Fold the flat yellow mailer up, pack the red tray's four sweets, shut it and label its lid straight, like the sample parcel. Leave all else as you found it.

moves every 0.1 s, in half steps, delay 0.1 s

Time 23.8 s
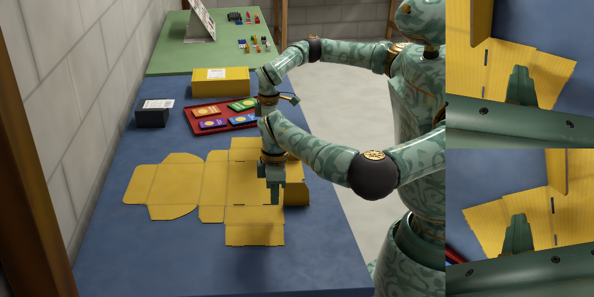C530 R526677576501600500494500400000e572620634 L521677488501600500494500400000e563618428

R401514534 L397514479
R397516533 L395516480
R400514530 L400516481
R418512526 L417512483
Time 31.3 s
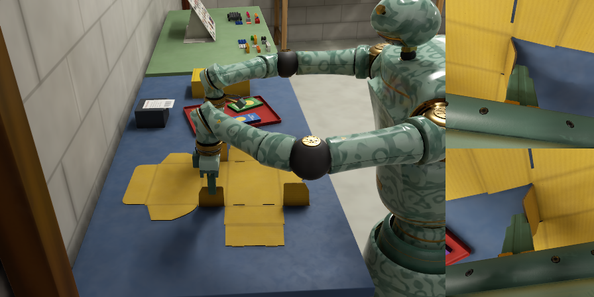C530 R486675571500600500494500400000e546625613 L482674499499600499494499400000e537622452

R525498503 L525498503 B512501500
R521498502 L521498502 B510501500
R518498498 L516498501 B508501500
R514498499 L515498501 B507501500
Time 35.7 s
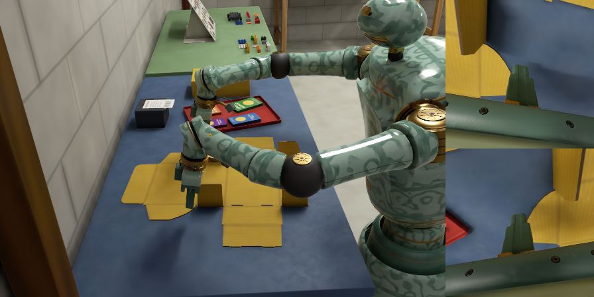C530 R469679581480598501494500400000e542629620 L464678489480598502494500400000e532626443

R412516536501500534500 L407518475501500534500
R445510522501500522500 L443510484501500524500
R481502506 L481502496
hold
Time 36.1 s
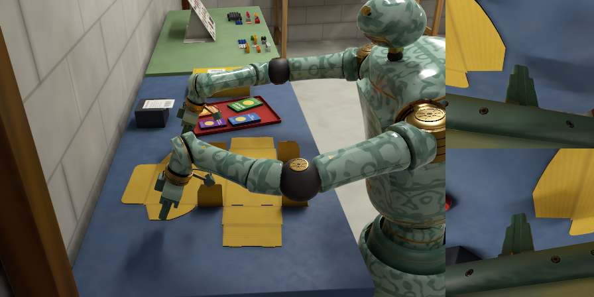C530 R455682587462593502494500400000e541633617 L449681485462592502494500400000e532631446

R502498500500500502500
hold
hold
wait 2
R501524496 L499524504
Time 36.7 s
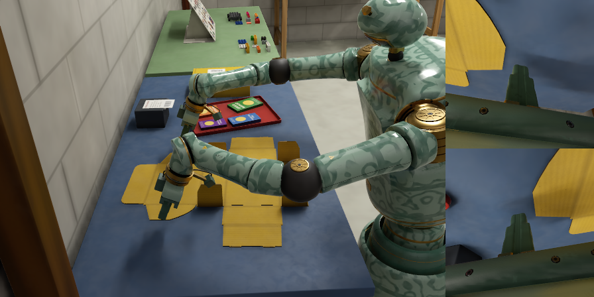C530 R455682587461592502494500400000e541633618 L449681485461592503494500400000e532631446

R502546491500502500500 L496546509500502500500
R501540487 L497538513
R501520485 L501518516
R501504484 L504504518
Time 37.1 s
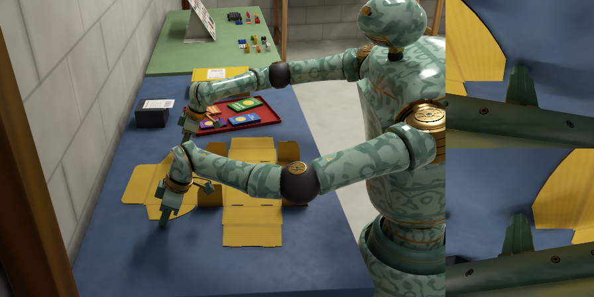C530 R455689585461592503493500400000e541637616 L448689487461592503493500400000e532635449

R500502482 L505504522
R499498488 L502502518
R498494492 L501496512
R500482498 L500484510
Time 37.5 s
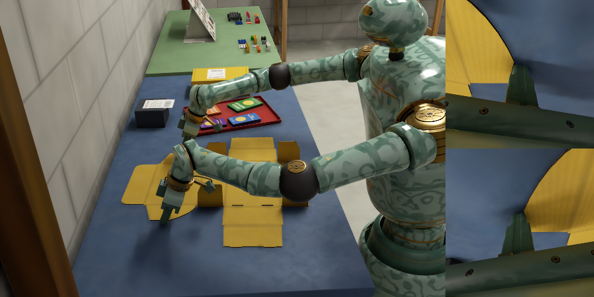C530 R455689582461592503493500400000e541637614 L448688489461592502493499400000e532635450

R501470496 L503472512
R502464489 L505464513
R501464484 L503466514
R500470480 L502470520
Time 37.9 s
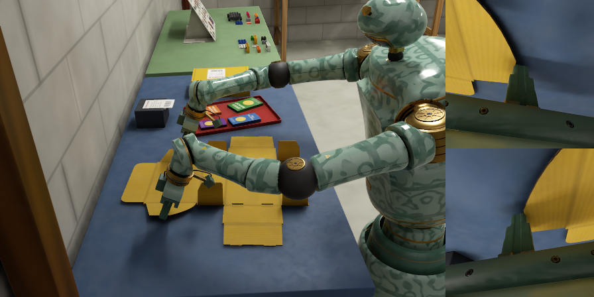C530 R455684582461592504493501400000e540635614 L448684490461592502493499400000e531633451

R500474482 L502472520
R501482496 L501482506
R502496510 L502496489
R503514522 L501514477
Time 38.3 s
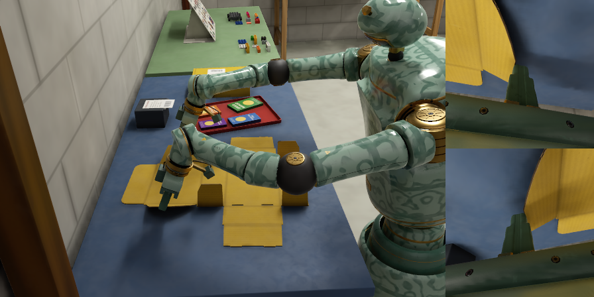C530 R454680580461592503493501400000e540632613 L448679492461592502493500400000e531631452

R504530526 L501528475e505508485
R502538520 L501538484
R502538508 L500536492
R502524502 L502524498
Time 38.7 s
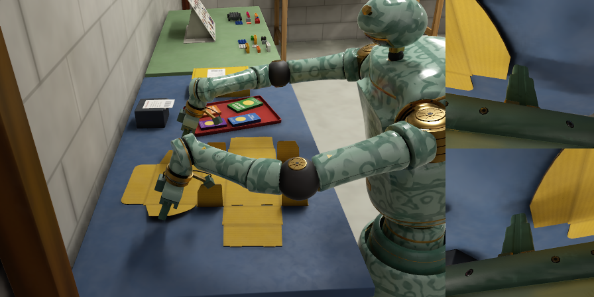C530 R455685585461592503493500400000e541635616 L448685488461592503493500400000e532633449

hold
hold
hold
R497500488 L502500508
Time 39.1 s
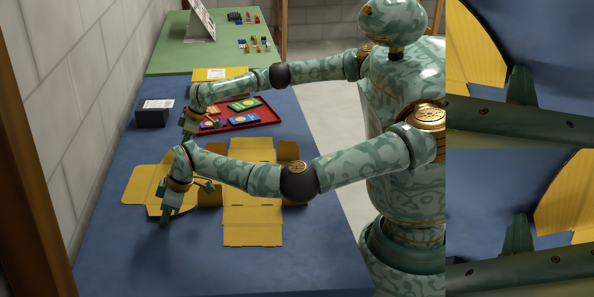C530 R455688585461592503493500400000e541637616 L448688488461592503493500400000e532634449

R495498478 L502498518500498500500
R497478478 L502480520
R499460484 L504458518
R501450475 L505450523
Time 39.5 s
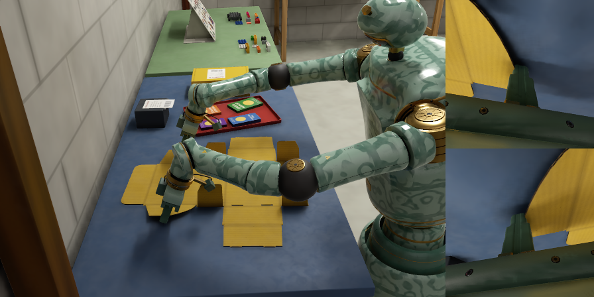C530 R454687582461592503493500400000e540636613 L448687490461592502494500400000e532633451

R500452469 L502454530
R498460462e488474480 L503460540
R499468455 L504468548
R499476449 L505478552
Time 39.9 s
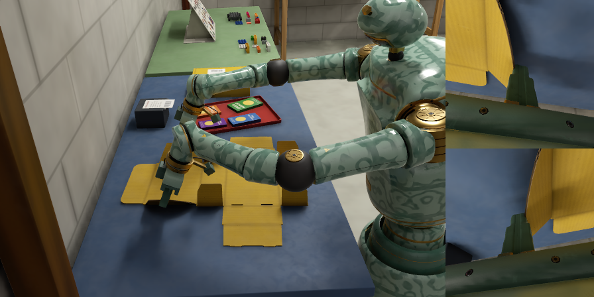C530 R454678576461592503493500400000e538631610 L449677496461592502494500400000e530629454

R498486445498498500500 L506486554
R497504437494496501500 L506504564506504501500
R496520433488494501500 L505520569512506499500
R495536440486494501500 L503536563514506499500
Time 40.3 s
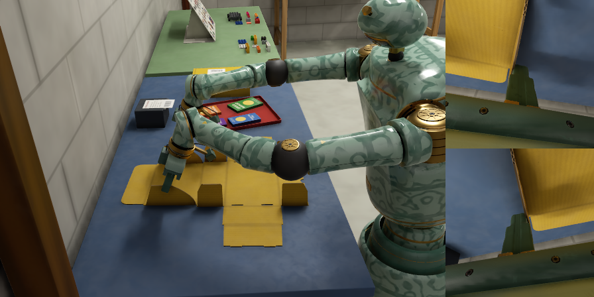C530 R453675564461592501495498400000e536629602 L450675508461592504493501400000e529628462

R496546452486494501500 L503546551514506499500
R497544468490496500500 L503544532510504500500
R499532484494498501500 L503532516506502501500
R501520494496498501500 L504520507504502499500e502504502
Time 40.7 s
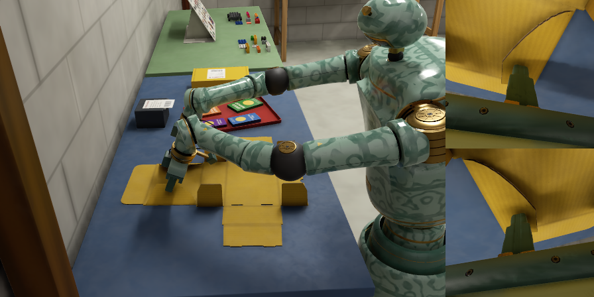C530 R452684553461592490499489401000e536634596 L450683519462591514489511401000e530633468

R502512498 L503512503
R502506500498500500500 L500506502502500500500
hold
hold
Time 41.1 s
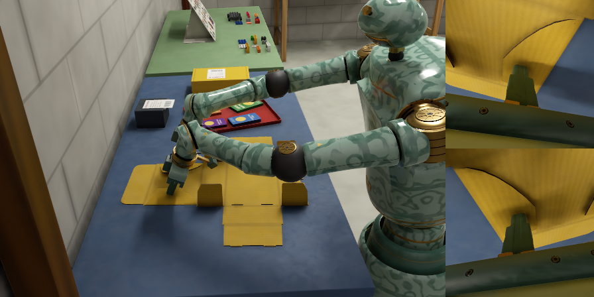C530 R452687552461591488499487401000e536636596 L450686520462591517489513402000e530634468

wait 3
L500504500
hold
R502502500
hold
hold
R500498502 L500500498
R503478512506502499500 L499480488496498501500
R504454528510504500500 L498456472490496500500
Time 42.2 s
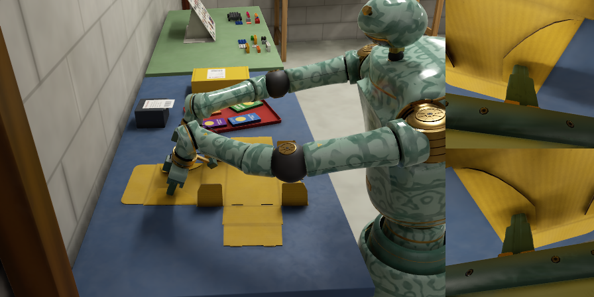C530 R452686552461591488499487401000e536636596 L450686520462591516489513402000e530634468

R506444546514506499500 L498442453486494501500
R506448564516506499500 L499448437484494501500
R506468576512504499500e504478546 L497468421488496501500
R512482581508504498511 L502488416492496500500
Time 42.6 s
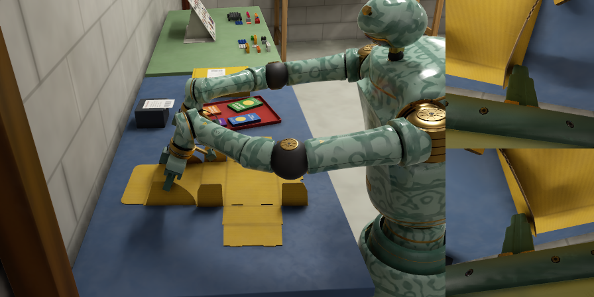C530 R453676564461592500495497400000e536631601 L449675508461592505492503400000e529628463

R535476550503502493500 L540498438494498493500
R562462513500500490521 L580502462497500486500e516498421
R578458493499500488500 L599504474498500482500e519494426
R583464488499500486527 L602506480500500482500e521494434
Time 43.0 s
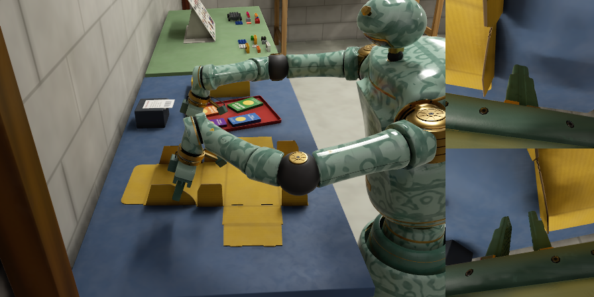C530 R462670573465594502494500400027e539628614 L461675496467594502494500400000e531628447

R584478482499500486500 L604506488500500482500
R589492475499500486529 L605504492498500482500
R592498470499500486500 L603502494498500482500
R590500470499500488524 L603504496500500480500
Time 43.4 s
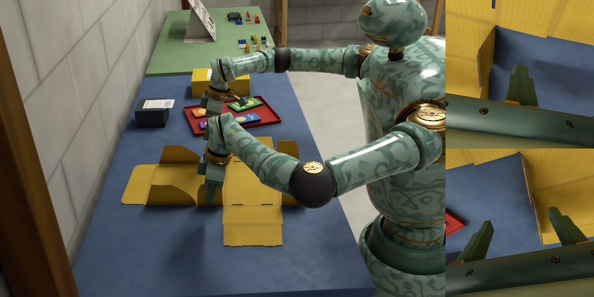C530 R481666569474596501494500400083e542624622 L483676493478598501494500400000e536626434

R586504471499500488500 L605504496500500480500
R578508473499500488504 L605504496498500482500
R559518481500500490500 L606504498498500482500
R541528489 L604504500500500482500
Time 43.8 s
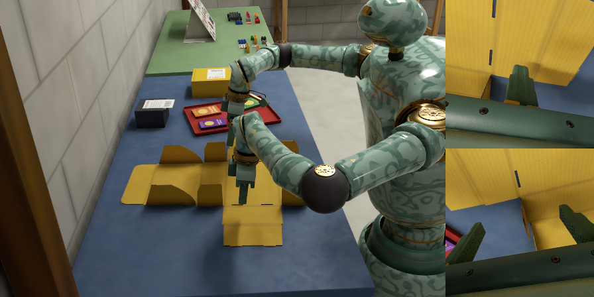C530 R498667563481598501494500400110e544621626 L506677491491600500494500400000e540623426

R527534494499500494500 L602504500500500482500
R524538497 L605504502499500484500
R522538497 L607504501499500484500
R522536497500500498500 L607504501498500482500
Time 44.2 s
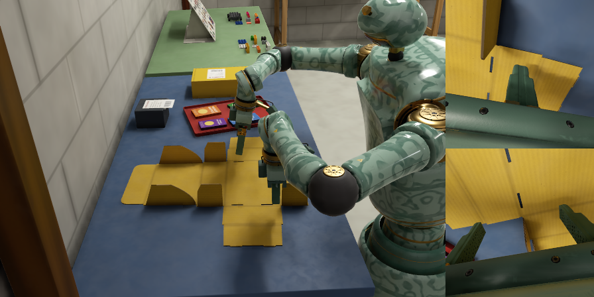C530 R504675562484599501494500400110e545625627 L528678491502600500494500400000e543621421

R520534500 L603506502498500482500
R520538500500500498500 L598506507501500485500e500506502
R514538499 L577504534501500496500e480508529
R508536498 L553506558501500506500
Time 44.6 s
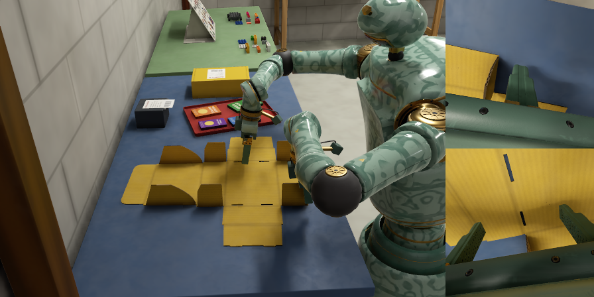C530 R509683562486599501494500400110e546629628 L549680492512599499494500400000e544621420

R502522502 L528504545501500506500
L510500516500500502500
hold
hold
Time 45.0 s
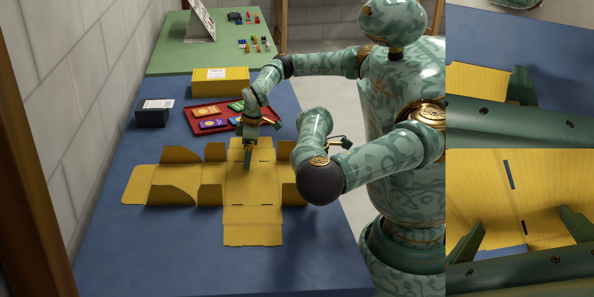C530 R509687562486599501494500400110e547633628 L554680500508600499494500400000e538621429

R501508504502500500500
R502518508504500499500 L500500502
R503528505 L493502506501498506500
R503532503 L486504511501498512500
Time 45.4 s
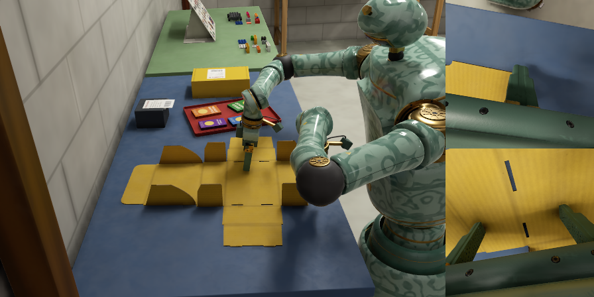C530 R509689563486599502494501400110e547633628 L554681500508600499494500400000e538621429

R503534503 L479504509501500512500
L474502504500500508500
L474488502501500504500
L472474502500500502500
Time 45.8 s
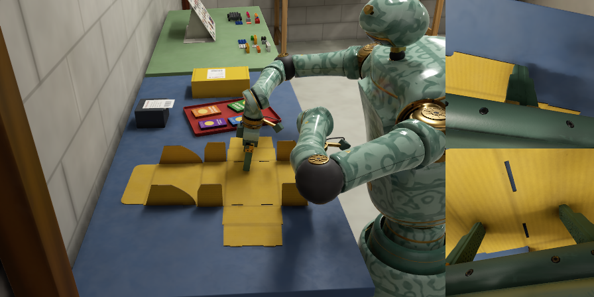C530 R509689563485599501494500400109e547634628 L550681501501600500494500400000e538621430

L464466504
L458464503
R503534503 L451468502
L447474503
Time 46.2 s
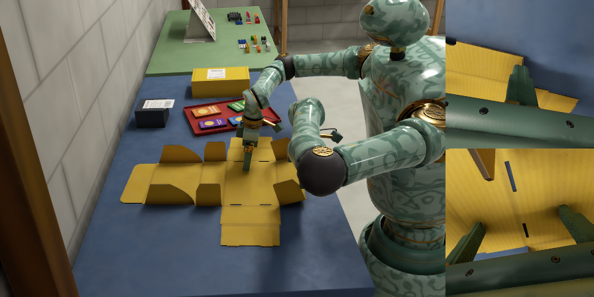C530 R509689563485599501493500400109e547634628 L544674502501600500494500400000e538616430

L442482504e498498502
L440490505
L443500502
L445508502
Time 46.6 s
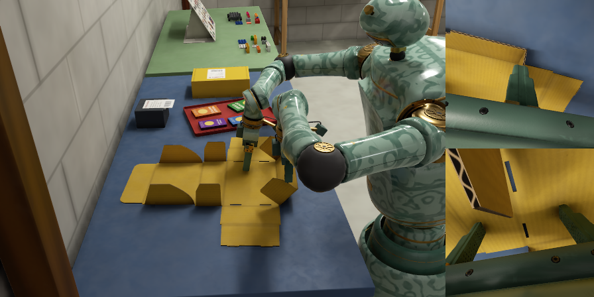C530 R509689563485599501493500400109e547634628 L533669502501600500494500400000e538614430

L443512502
R503534503504496499500 L441512503
R501532504506496511500 L444512504
R501532504508498527500 L452512504
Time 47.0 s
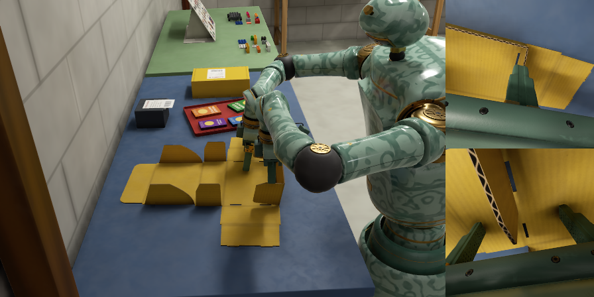C530 R509689563483599501493500400109e547634629 L522670503500600500495500400000e537615432

R501530504507498533500 L466510503
R501530504507498531500 L476502501
R501530504506498517500 L462482502500500502500
R499532504505498503500 L439464503501500504500
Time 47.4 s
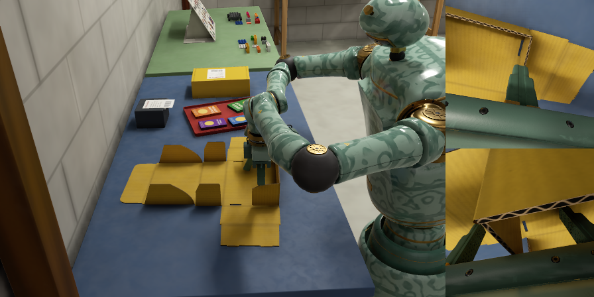C530 R509689563459591503493500400109e550636631 L515671503500600500494500400000e536617434

L421474505501500504500e488498529
L407492506499500506500
L401504505500500508500
L399504506500500508500
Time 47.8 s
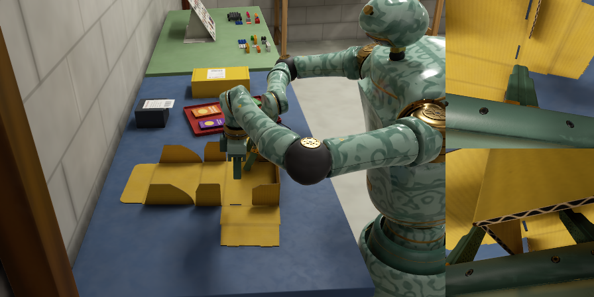C530 R509689563459591503493500400109e550637631 L497666504496600500494500400000e534616439

L399504506500500508500
L401506507502500508500
L409516507501500506500
L424528506499500506500
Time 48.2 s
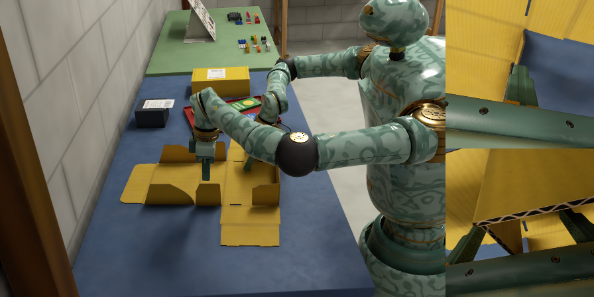C530 R509689563459591503493500400109e550636631 L476667505492600501495500400000e530618451

L446550506
L466566503
L484548501
hold
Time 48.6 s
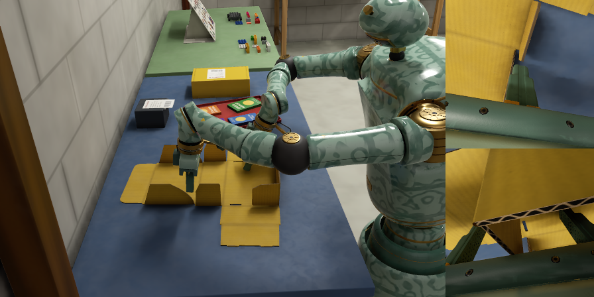C530 R509689563460591503493500400109e550636631 L466677506490600500495500400000e529624462

L496504501
hold
hold
hold
hold
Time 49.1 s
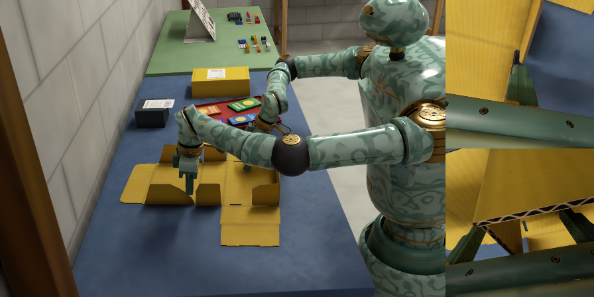C530 R509689563459591503493500400109e550636631 L466678506489599500494500400000e529625462

hold
L494504501
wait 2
L508508500500502500500
L520512500500504502500
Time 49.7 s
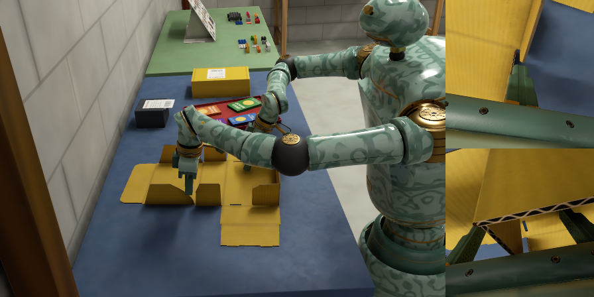C530 R509689563460591503493500400109e550636631 L466678506489599500494500400000e529626462

L522498497502502508500
L522482499501502514500
R499532504 L529474500500500520500
L534472499502500526500
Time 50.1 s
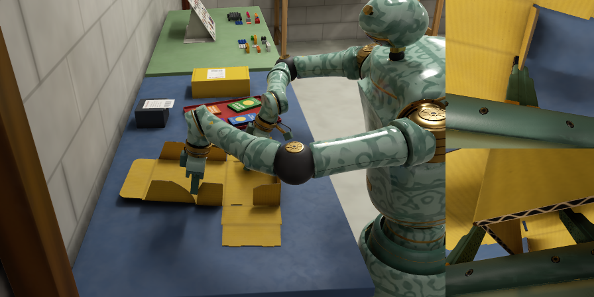C530 R509689562460591502494500400109e550637632 L470677506482598501493500400000e530626453

L539472500502500530500
L545476500503502534500
L549484500503502534500
L551492497503500532500
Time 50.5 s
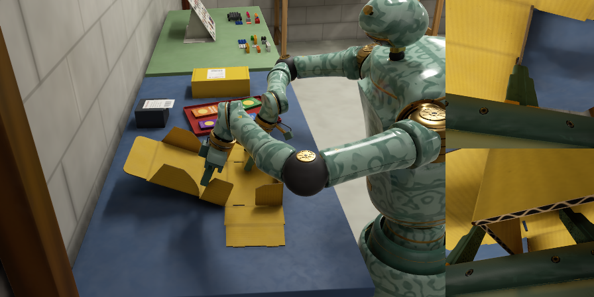C530 R509689562460591502496500400109e550637632 L478670505458591503493500400000e534624439

L551502497502500530500
L551510497500500531500
L547516498500500529500
L541514499502500526500
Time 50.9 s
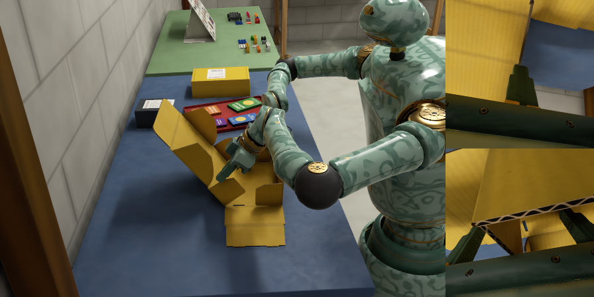C530 R509689562459591502496500400109e550637632 L489667504435576505493500400000e538626431

L525514501501500514500
hold
hold
hold
